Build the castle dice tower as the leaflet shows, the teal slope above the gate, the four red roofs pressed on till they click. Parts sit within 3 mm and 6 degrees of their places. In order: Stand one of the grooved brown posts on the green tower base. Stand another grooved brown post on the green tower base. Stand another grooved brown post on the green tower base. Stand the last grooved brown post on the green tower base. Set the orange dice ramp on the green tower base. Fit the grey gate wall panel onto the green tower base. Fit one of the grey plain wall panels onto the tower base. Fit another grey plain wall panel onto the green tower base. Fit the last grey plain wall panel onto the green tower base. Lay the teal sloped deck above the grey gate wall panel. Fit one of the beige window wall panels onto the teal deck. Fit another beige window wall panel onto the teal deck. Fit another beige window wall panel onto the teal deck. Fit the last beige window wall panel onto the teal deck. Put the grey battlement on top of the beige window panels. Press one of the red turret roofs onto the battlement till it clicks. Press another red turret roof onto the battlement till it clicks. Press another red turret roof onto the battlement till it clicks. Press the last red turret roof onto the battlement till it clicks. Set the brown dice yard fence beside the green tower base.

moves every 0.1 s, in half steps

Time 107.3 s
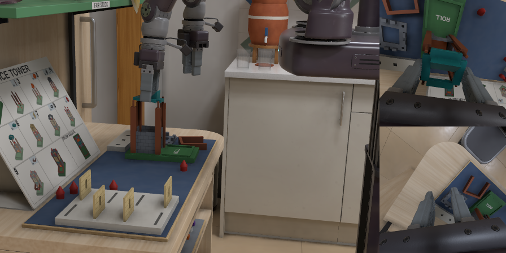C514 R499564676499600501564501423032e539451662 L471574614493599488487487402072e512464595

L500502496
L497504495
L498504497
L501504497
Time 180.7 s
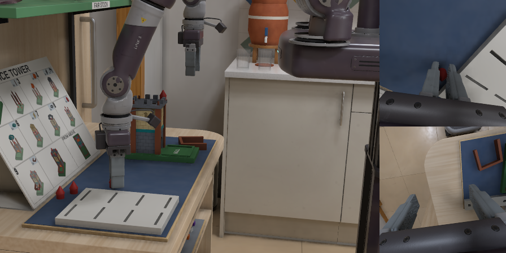C514 R499564680500600501486501401094e540452664 L459607546500600500525500403017e494489548

L502420547
L502410563
L502408571
L504410574
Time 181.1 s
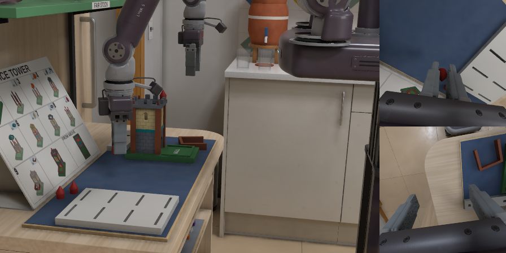C514 R500564680500600501486501401094e540452664 L459590557500600500525500403017e498474556

L503412577
L504420583
L508432593
L511452602
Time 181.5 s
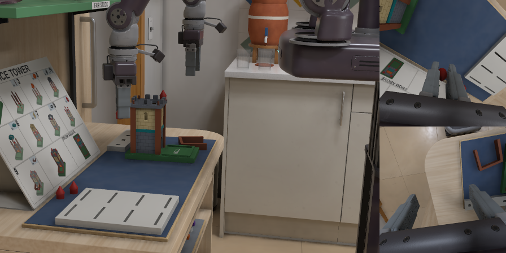C514 R500564680500600501486501401094e540452664 L460574574500600499525499403017e504463566

L513468610
L515480614
L518488614
L517490617
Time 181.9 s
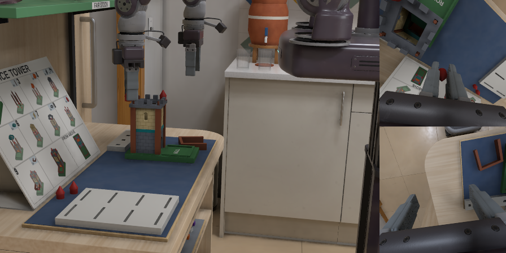C514 R500564680500600501486501401094e540452664 L462570594501600499525499403017e507462579

L518490614
L518492606
L515496593
L512506567
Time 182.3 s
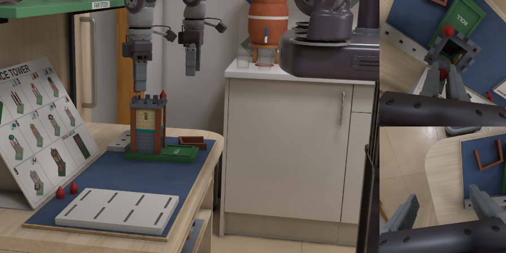C514 R500564680500600500486500401094e540452664 L466568619501600499525499403017e510465591

L506512538
L505510516
hold
hold
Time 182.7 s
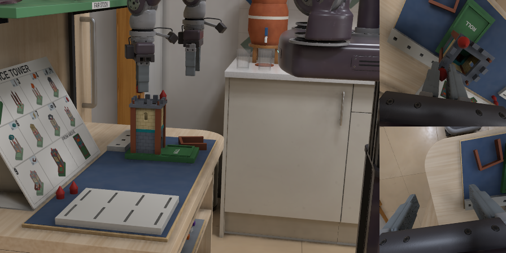C514 R500564680500600500486500401094e540452664 L466570624501600499525499403017e511468594

hold
L501500497
L501502497
L501506497
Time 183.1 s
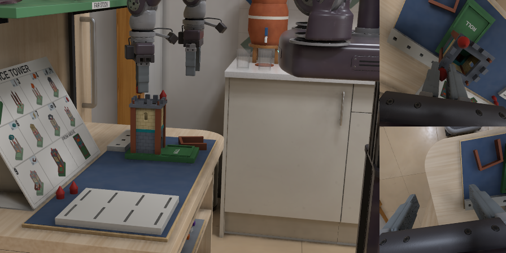C514 R500564680500600500486500401094e540452664 L466570624501600500525499403017e510468594

L501508497
L501510497
L501510497
L502510496
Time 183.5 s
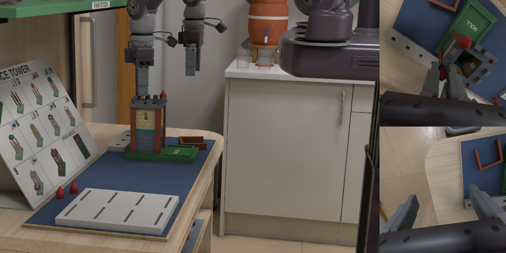C514 R500564680500600500486500401094e540452664 L466573624501600500525499403017e510470594

hold
hold
L502498499
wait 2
L503500498
L503502498
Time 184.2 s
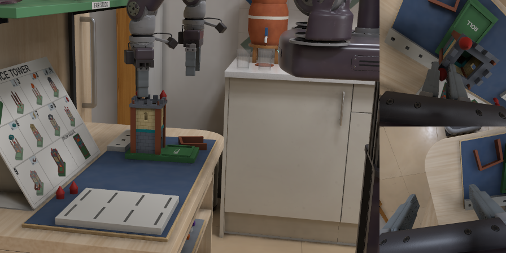C514 R500564680500600500486500401094e540452664 L466574624501600500525499403017e510471594

L502508496
L502512496
L504516495502500499500
L504520495
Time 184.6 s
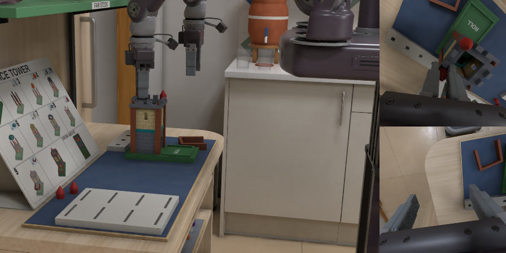C514 R500564680500600500486500401094e540452664 L466574624500600500525500403017e509471594

L504520495
L504520495
hold
hold
L504510495
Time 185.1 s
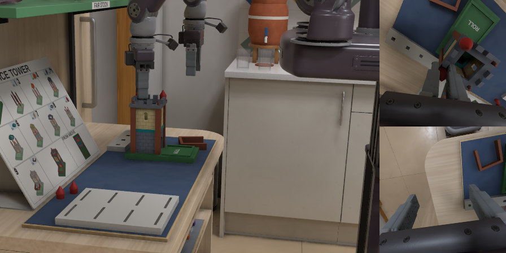C514 R500564680500600500486500401094e539452665 L466574624500600501525501403017e509471594

L502500496499500498510
L502498496499500498507
L502498499
hold
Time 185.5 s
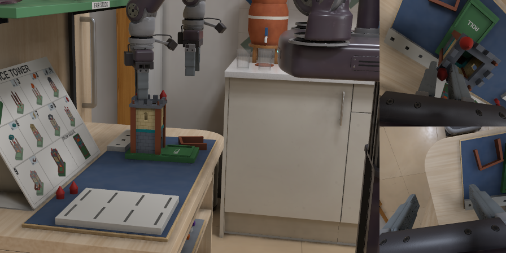C514 R499564680500600500486500401094e540452664 L466575624501600500525500403024e509471594

hold
hold
hold
hold
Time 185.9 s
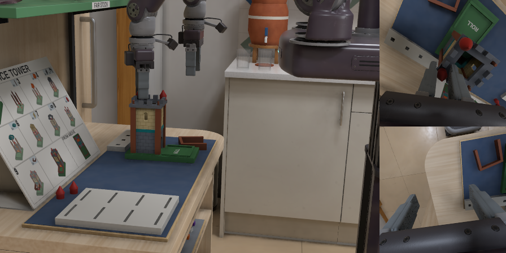C514 R500564680500600500486500401094e540452664 L466574624501600500525500403024e509471594

L501480497
L502464496
L502458496
L499464491500498500500
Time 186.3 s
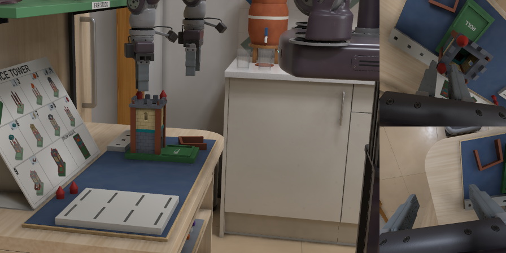C514 R500564680500600500486500401094e540452664 L466569624501600500525500403024e511467593

L496474473500490500500
L495486447500482500500
L494492422500472500500
L491494401500464500500
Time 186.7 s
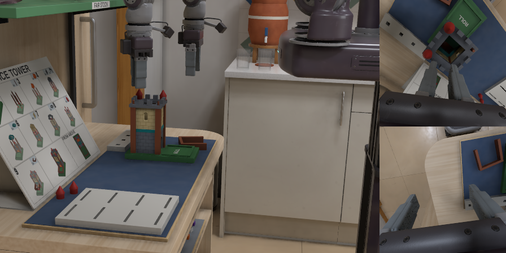C514 R500564680500600500486500401094e540452664 L464565612500600500540500408024e510462588

L490506395500462500500
L487526399499462498500
L483552408499462498500
L480570414498460501500
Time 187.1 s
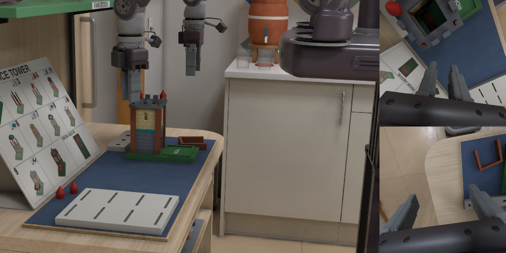C514 R500564680500600500486500401094e540452664 L461573592501600501564500423024e506463577

L479580417498462501500
L479580417498462501500
L480574419498464501500
L476562424499466503500
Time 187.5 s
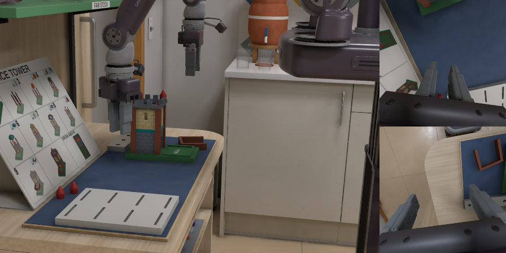C514 R500564680500600500486500401094e540452664 L457588576501600500582499442024e499474568

L465544421499466503500
L452528417498466501500
L442520409498464501500
L438518406498462501500
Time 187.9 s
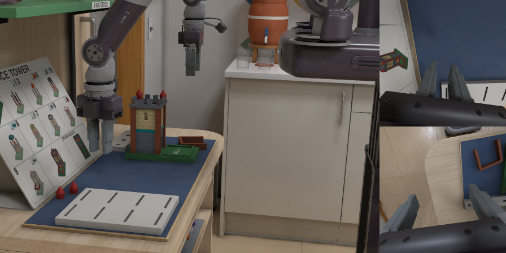C514 R500564680500600500486500401094e540452664 L446595558501600500594499465024e493484558

L439518408499462503500
L447520417499468503500
L463524441499476503500
L479526468498486501500
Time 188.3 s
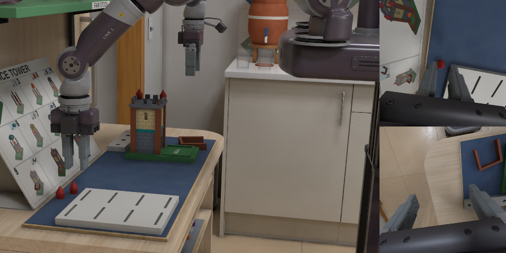C514 R500564680500600501486501401094e540452664 L437600543501600501599499485024e490497548

L493518488
hold
hold
hold
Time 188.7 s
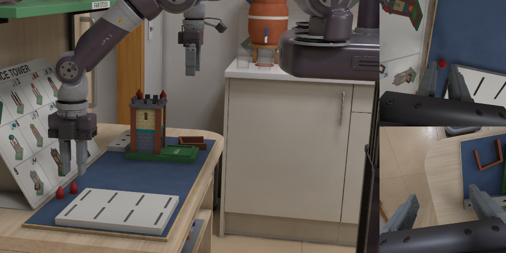C514 R500564680500600500486501401094e540452664 L436601542501600500599499486024e490501547

hold
hold
L501510502
L501522502
L504534502
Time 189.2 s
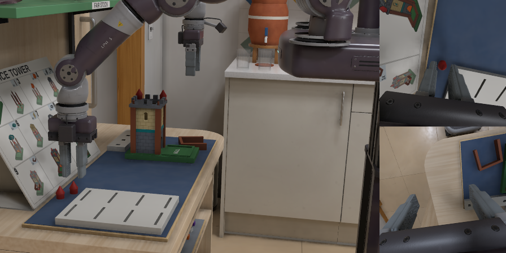C514 R500564680500600501486501401094e540452664 L436603543501600500599499486024e490504547

L503538501
L503532501
L503522501
L503510501501500502500
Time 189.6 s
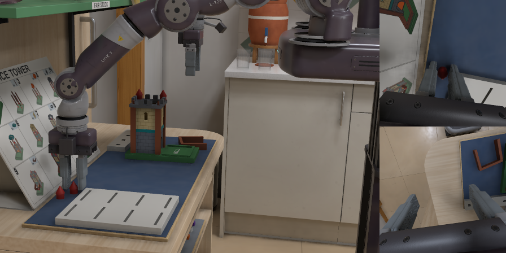C514 R500564680500600501486501401094e540452664 L436611543501600500599499486024e491511547

hold
hold
L503498501500500500476
hold
